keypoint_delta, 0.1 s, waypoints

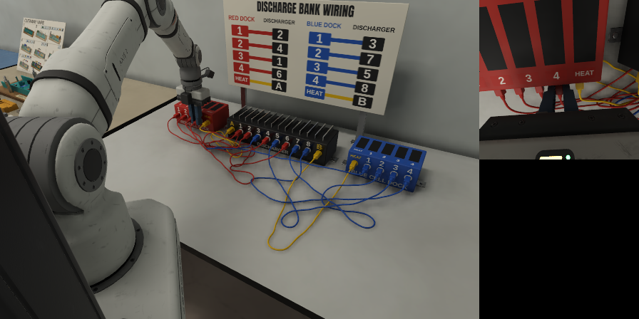R -174 506 1012, -1 100 -1, 83 0 -55, 12. Base. Camera 1316, -2 56 83, 100 4 0

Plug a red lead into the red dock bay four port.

R505499507511501496491500509 B500500500
